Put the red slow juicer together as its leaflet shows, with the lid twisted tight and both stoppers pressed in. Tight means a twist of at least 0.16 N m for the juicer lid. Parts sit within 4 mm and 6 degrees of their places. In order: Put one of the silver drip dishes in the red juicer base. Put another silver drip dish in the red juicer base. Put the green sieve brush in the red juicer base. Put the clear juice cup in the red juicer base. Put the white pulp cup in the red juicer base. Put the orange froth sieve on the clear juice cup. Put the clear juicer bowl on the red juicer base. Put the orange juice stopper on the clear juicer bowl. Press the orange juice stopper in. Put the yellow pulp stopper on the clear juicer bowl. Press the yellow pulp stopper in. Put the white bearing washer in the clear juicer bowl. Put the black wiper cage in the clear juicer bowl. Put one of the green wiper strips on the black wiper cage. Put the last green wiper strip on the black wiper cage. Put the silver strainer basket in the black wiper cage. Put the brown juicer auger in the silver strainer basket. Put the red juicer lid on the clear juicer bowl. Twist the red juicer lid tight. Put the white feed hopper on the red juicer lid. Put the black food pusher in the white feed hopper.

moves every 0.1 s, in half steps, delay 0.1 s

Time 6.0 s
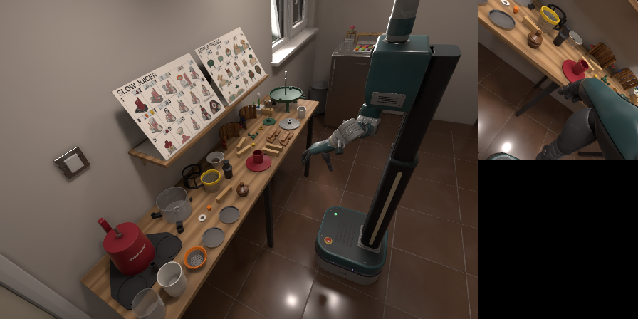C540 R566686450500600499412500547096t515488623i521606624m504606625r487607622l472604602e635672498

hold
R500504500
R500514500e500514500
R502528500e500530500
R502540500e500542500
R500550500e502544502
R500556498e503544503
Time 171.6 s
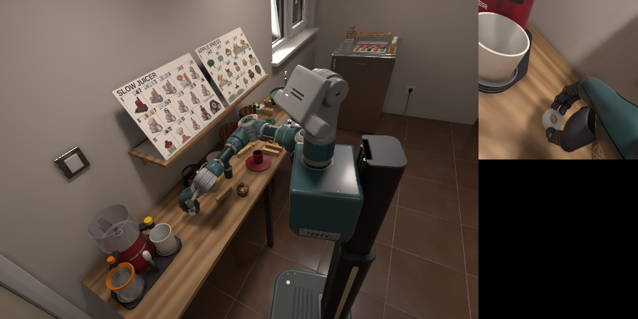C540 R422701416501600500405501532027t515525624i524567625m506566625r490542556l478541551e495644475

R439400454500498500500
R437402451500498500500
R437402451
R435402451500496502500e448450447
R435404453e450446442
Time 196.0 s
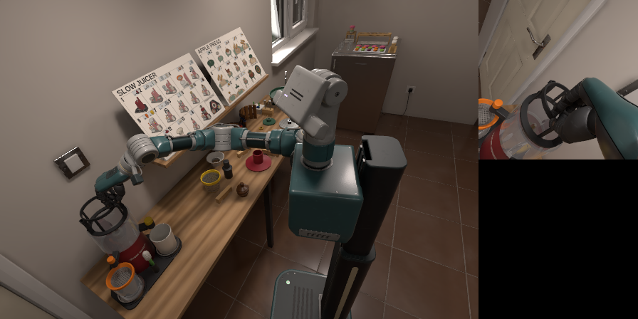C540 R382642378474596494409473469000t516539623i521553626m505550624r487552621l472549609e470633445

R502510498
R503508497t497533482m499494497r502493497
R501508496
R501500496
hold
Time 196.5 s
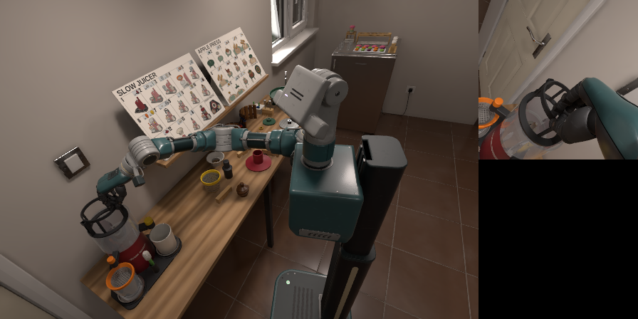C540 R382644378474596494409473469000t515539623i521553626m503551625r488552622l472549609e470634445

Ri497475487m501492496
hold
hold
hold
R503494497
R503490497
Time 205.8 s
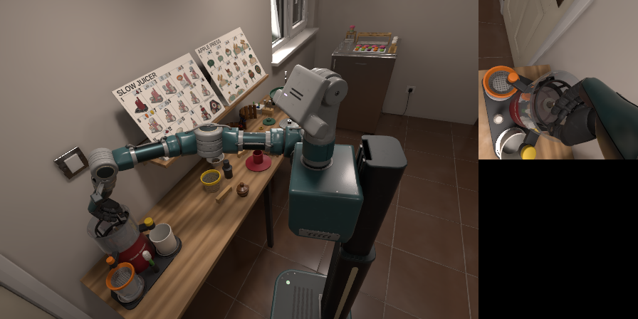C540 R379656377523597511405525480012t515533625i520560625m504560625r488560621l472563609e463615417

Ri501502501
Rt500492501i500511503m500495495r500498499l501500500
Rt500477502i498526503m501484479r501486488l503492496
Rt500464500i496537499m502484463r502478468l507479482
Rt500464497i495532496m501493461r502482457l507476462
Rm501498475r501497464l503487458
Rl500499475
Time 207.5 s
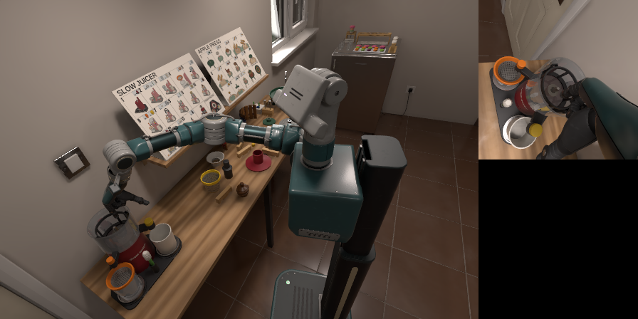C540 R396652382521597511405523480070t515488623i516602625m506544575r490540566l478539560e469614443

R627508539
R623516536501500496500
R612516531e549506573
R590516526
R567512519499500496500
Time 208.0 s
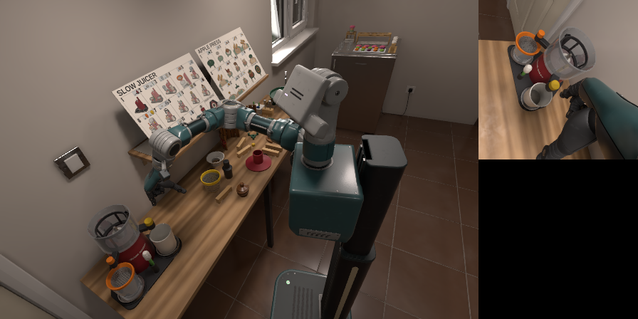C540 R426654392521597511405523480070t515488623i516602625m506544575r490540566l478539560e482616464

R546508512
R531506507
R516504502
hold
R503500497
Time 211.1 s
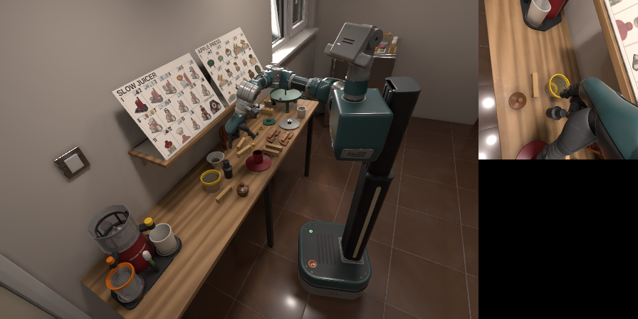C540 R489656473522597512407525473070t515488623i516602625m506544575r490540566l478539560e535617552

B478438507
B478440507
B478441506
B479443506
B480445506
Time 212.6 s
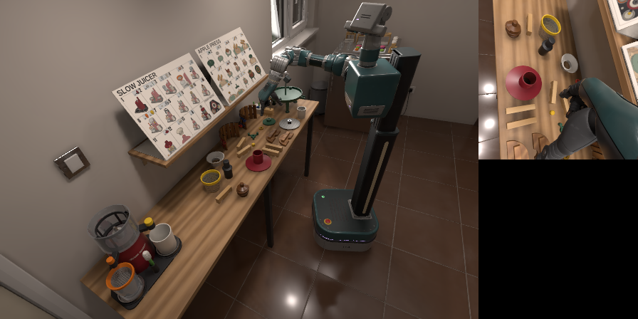C540 R526656535521597513408524468070t515488623i516602625m506544575r490540566l478539560e567617615

B494484502
B496488501
B497493501
hold
hold
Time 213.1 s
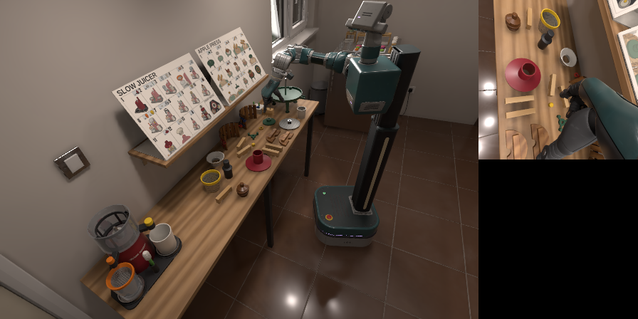C540 R529656541521597513409524467070t515488623i516602625m506544575r490540566l478539560e570617620

hold
hold
hold
hold
hold
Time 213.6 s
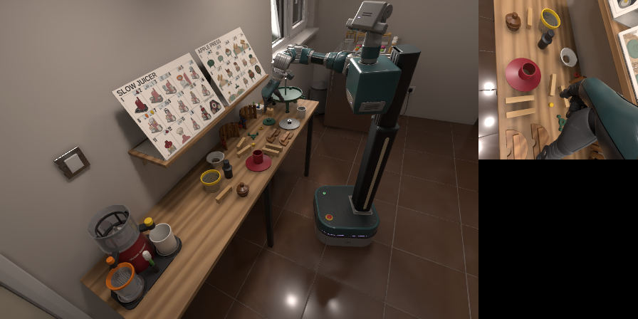C540 R529656541521597513409524467070t515488623i516602625m506544575r490540566l478539560e570617620

hold
R505506513500498502500t500505501i499495500
R509516535498496502500t500511501i499489500
R512526558497494503500t500512501i500491500
R514532575497492503500t500513500i500495498
R518542594495490505500t500512500i500493499
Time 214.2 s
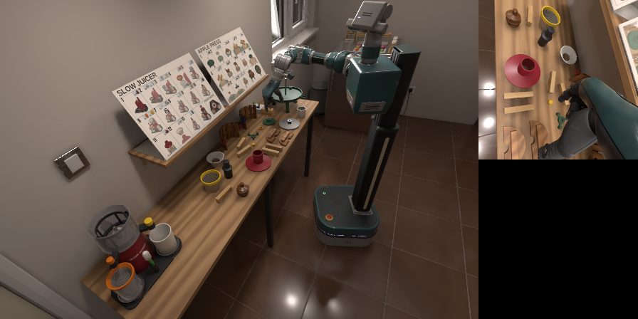C540 R531660549519597512409522464052t515500624i515590626m506544575r490540566l478539560e578622630

R521548609492488507500t500513500i500489500
R523552618492486508500t500512500i500487500e621532584
R522552620494486509500t500511500i500488500e631522576
R522550620494486509500t500509500i500488500
R524550620493488511500t500508500i500495500
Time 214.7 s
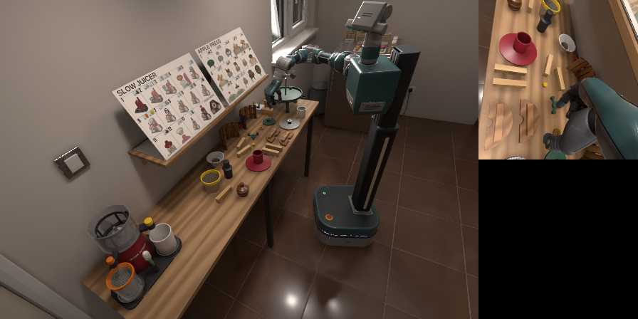C540 R535673578512599508413514453026t515518624i515574625m506543574r490540566l478539560e608629650

R522548622493488513500t500508500i500495500
R520546623491486512500t501502499i501494499
R513542624491484512500t501514496i502481495m500500497r500501498l501500498
R503540624493484513500t500500499i500499500m500501500r500501500l501500500
R479532620496480509500t501512497i501491497m500500499r500500499l500500499
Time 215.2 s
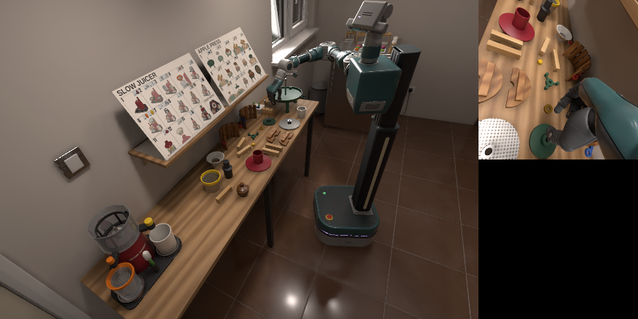C540 R539685610501600501418501442004t516531622i516558623m506544573r490540565l479539559e634629656

R457524618498476502500t500495502i499508502m500500502r500500501l500500501
R436518611498474498500t500503500i500497499m500499500l500500499
R429514605501472496500t499494502i499508502m500500501r500500501l500500501e409522484
R431514597502474498500t499496501e397520477
R437512588502476498500
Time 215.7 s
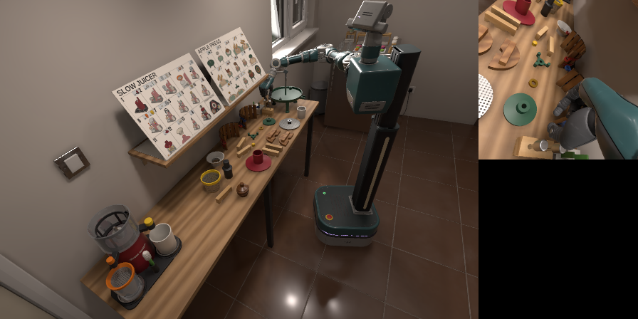C540 R525691639501600498432499426008t515530623i516563624m506544574r490540566l479539559e617634653

R452522569502478498500
R464528549502480498500
R479532528500486498500
R493530511500490498500
R502520500
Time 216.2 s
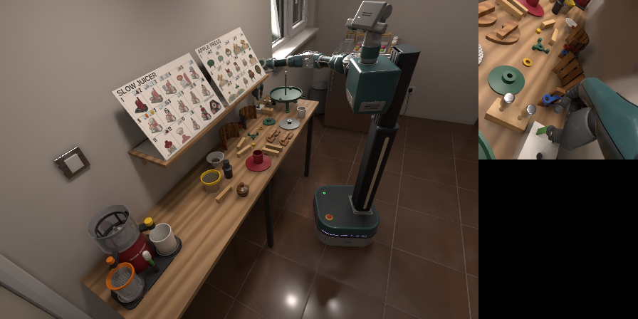C540 R515697653502600498445499416012t515527624i515566625m506544574r490540566l478539560e598639644

R504508499502498498500
hold
R501498496
hold
hold
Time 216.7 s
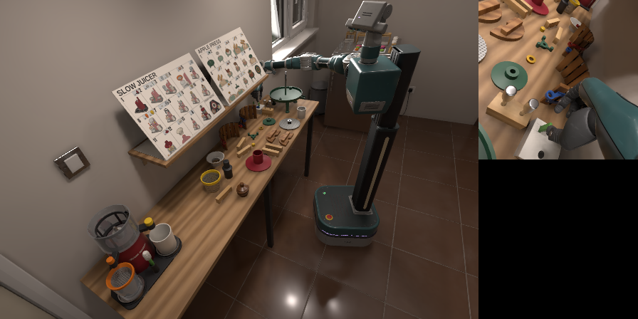C540 R515700653503600498447500415013t515527624i515566625m506544574r490540566l478539560e597639643

hold
R501496496
hold
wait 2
R501510504
R498522510500502500500
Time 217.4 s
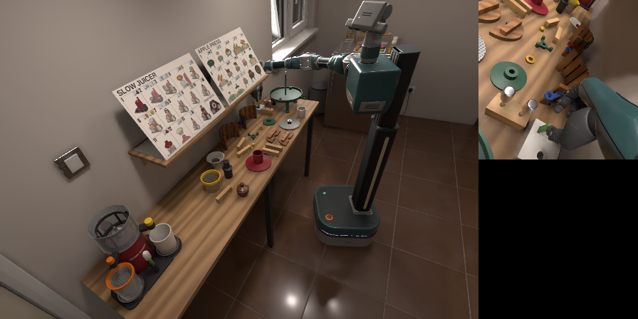C540 R514699653503600499447500415013t515527624i515566625m506544574r490540566l478539560e596640643

R496528507
R500524500
R503520497
R505514497
R503508497
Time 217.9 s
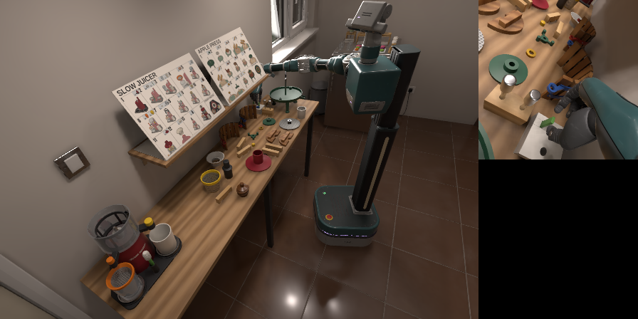C540 R514706655503600498446500416013t515527624i515566625m506544574r490540566l478539560e592642640

hold
hold
hold
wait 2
R505496495
hold
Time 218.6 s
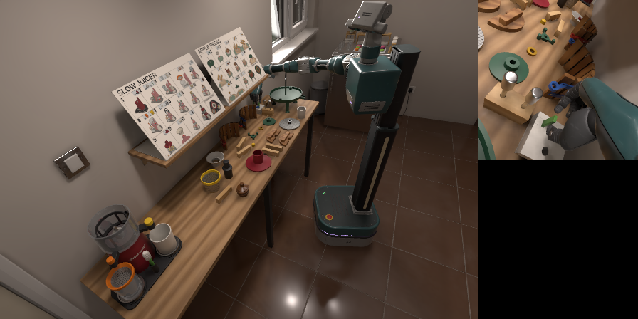C540 R514707655503600498446500416013t515527624i515566625m506544574r490540566l478539560e592643640

hold
hold
R500498498
R500498500t500502500i499499500
Rt500505500i500497500
hold
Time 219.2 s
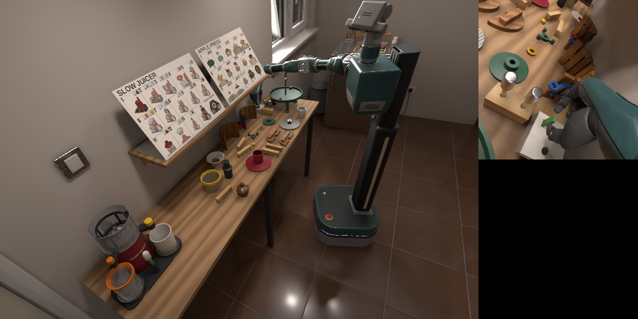C540 R513707655503600498446500416011t515528624i515565625m506544574r490540566l478539560e592643639

Rt500504500i500496500
Rt500503500i500497500
Rt500503500i500496500
Rt500503500i500496500
Rt500503500i500496500
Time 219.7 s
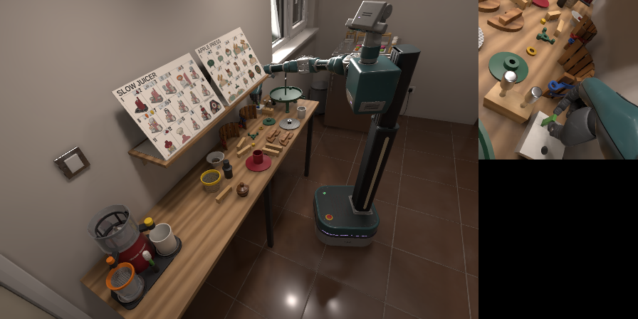C540 R513707655503600498446500416003t515534624i516560625m506544574r490540566l478539560e592643639

Rt500501500i500499500
Rt501506498i501494498m500500499r500500499l500500499
Rt501513495i502488495m500500497r500500497l501500497
Rt502516494i503485494
Rm500500497r500500497l501501497
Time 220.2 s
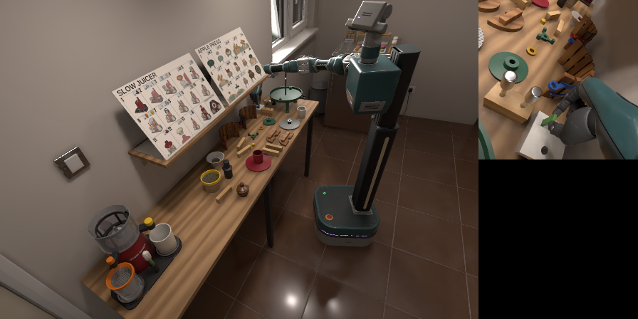C540 R513707655503600498446500416000t515536624i516558625m506544572r490540564l479539557e592643639

Ri502485495m500500497r500500497
Rm500500497r500500497l500500498
Ri502485494m500500497r500500497l500500498
hold
R503494497t502515495m500500497r500501497l500501498
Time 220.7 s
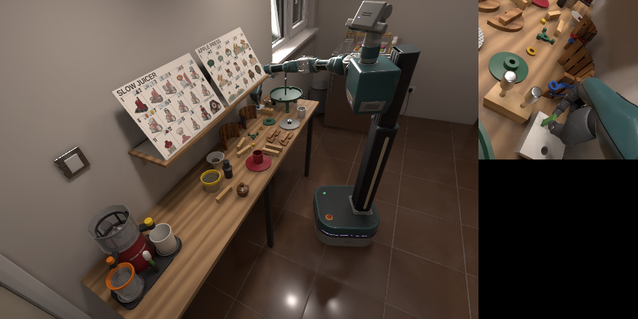C540 R513707655503600498446500416000t515536624i516558625m506544568r490540559l479540554e592643639

R503482497
R503468497m500500497l500501498
R503450497t502516494m500500497r499501498
R504436493
R499418475500504508500e539466529
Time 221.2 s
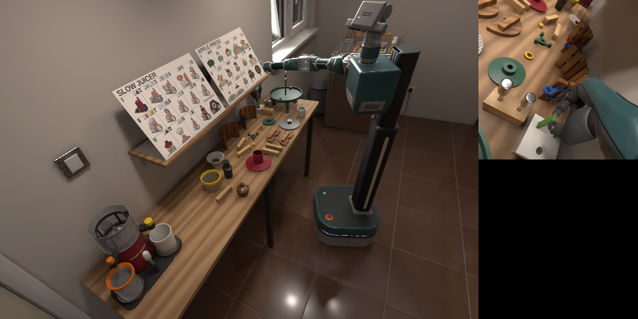C540 R513698655503600499446500416000t515536624i516558625m507544563r490542556l478541552e594639642

R500408453498508516500m500501499r500502499e562466543
R519422433497510516500e588474544
R541448417495510511500
R562478407496510507500
R579500403494510507500
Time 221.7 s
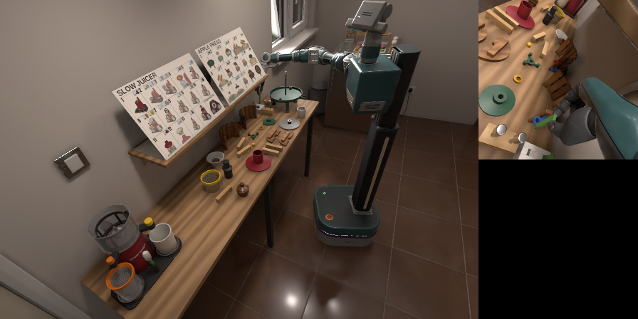C540 R519682639492600497440493420000t515536624i516558625m507545563r490543556l478541551e616633652

R589516397494510507500
R584520388494510507500
R564514377
R536506367498500498500
R506496362502496492500
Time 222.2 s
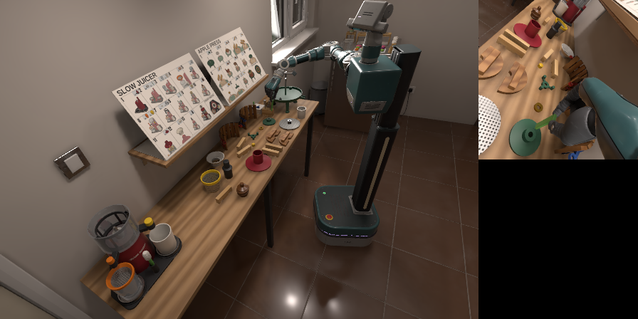C540 R537685610489599495436489424000t515536624i516558625m507545563r490543556l478541551e633630656

R484488361503494488500e417514488
R473482363503492488500e394510478
R469478364503490488500e386510470
R470478366502490490500e385506462
R470480370502490492500
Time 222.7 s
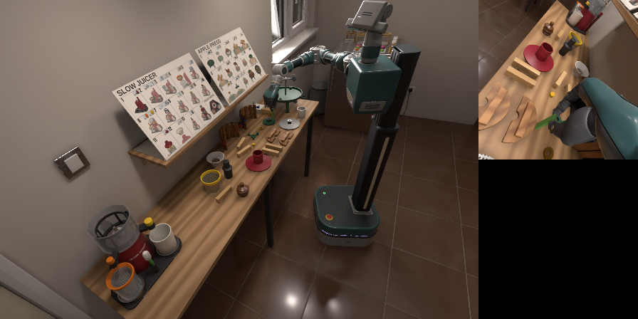C540 R531681575499600497441497420000t515536624i516558625m507545563r490543556l478541551e607633649

R474482386501490494500
R479486409501492496500
R486488433500494498500
R490492453
R494494470498498500500
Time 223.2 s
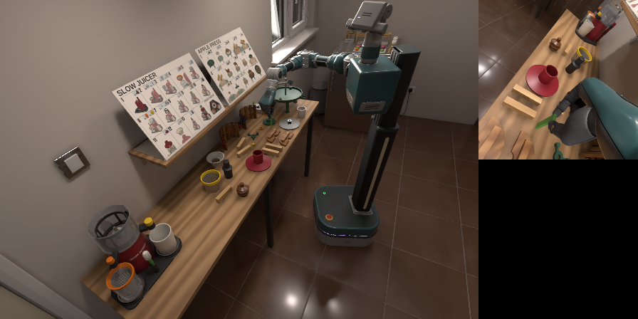C540 R526678554503600498446500416000t515536624i516558625m507545563r490543556l478541551e589634639

hold
R501498494500500500500
hold
hold
hold
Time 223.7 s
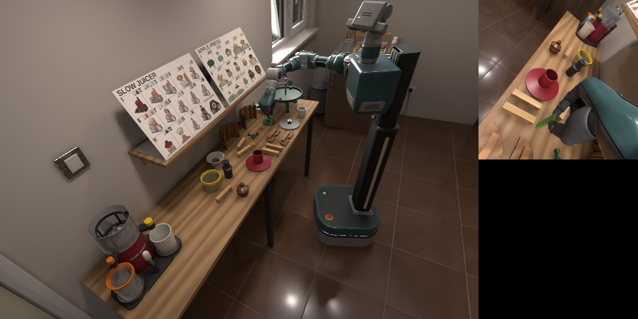C540 R525678552503600498446500416000t515536624i516558625m507545563r490543556l478541551e587634638

hold
hold
R500502500
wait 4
B501503500
B503507499
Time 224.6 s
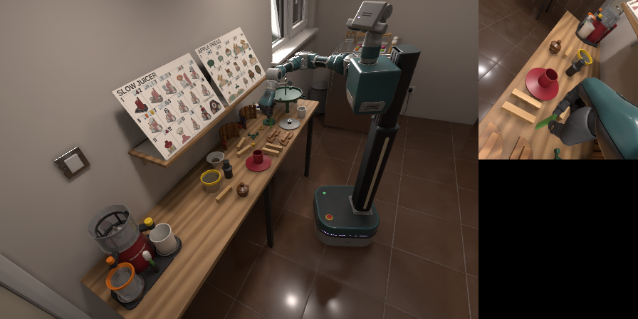C540 R525678553503600498446500416000t515536624i516558625m507545563r490543556l478541551e587634638

B505513499
B507519498
B508525498
B510529497
B512534496
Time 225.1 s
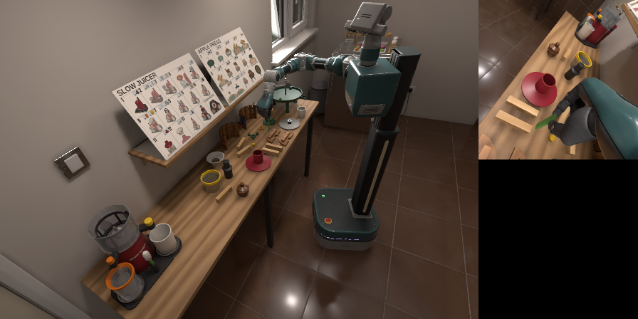C540 R520678544503600498445500416000t515536624i516558625m507545563r490543556l478541551e583634628

B514539496
B516544495
B518548495
B519552495
B520555495
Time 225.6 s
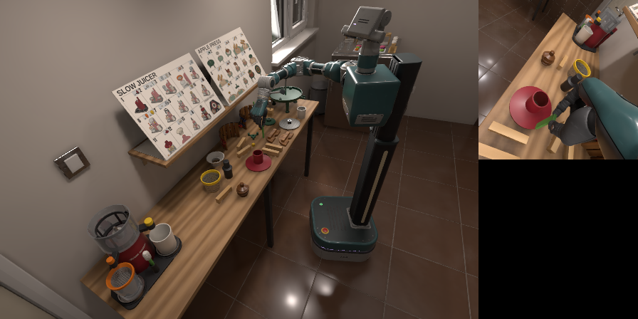C540 R509678525503600498444500417000t515536624i516558625m507545563r490543556l478541551e574634608

B522559494
B523562493
B524566493
B525568493
B526570493
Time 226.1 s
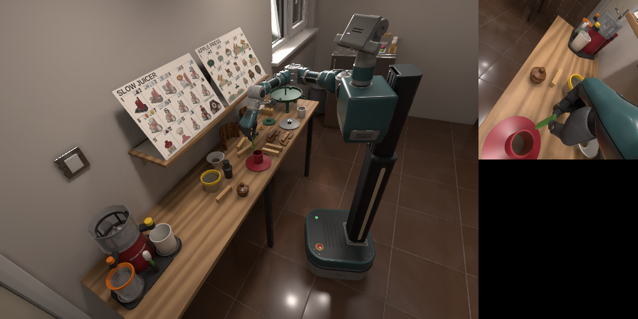C540 R494678498503600498442500418000t515536624i516558625m507545563r490543556l478541551e560634580

B526571493
B526573493
B527574492
B527575492
B528575492
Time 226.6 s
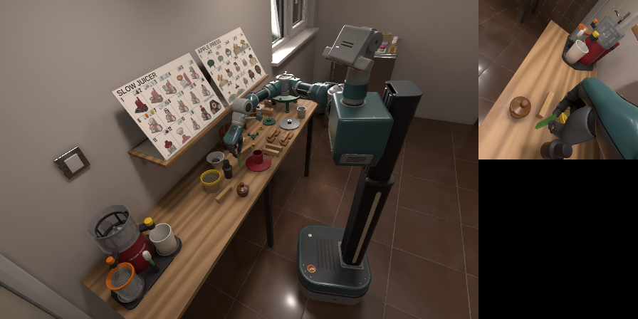C540 R475678467503600498440500420000t515536624i516558625m507545563r490543556l478541551e543634547

B527574492
B527573492
B526572493
B526571493
B525569493
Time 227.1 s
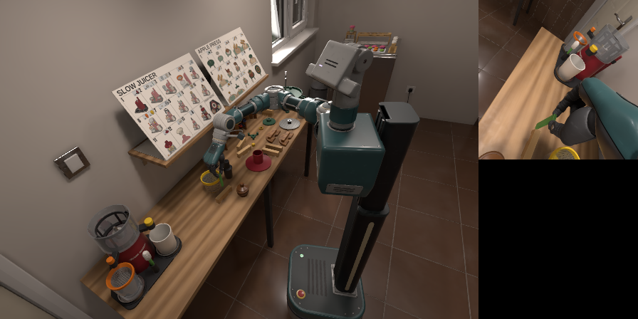C540 R455678436503600498438500422000t515536624i516558625m507545563r490543556l478541551e525634515

B525566493
B524564493
B522561494
B521557494
B519553495
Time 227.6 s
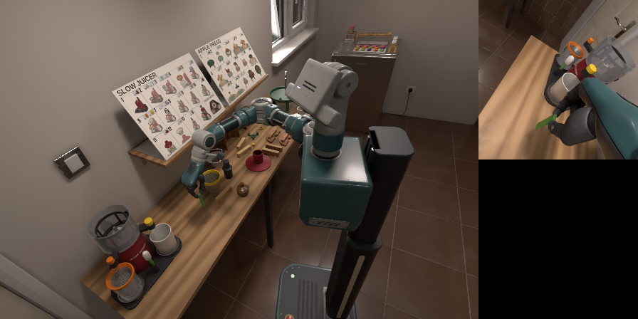C540 R436678410503600498436500423000t515536624i516558625m507545563r490543556l478541551e509634487

B518550495
B516546495
B515541495
B513536496
B511531497
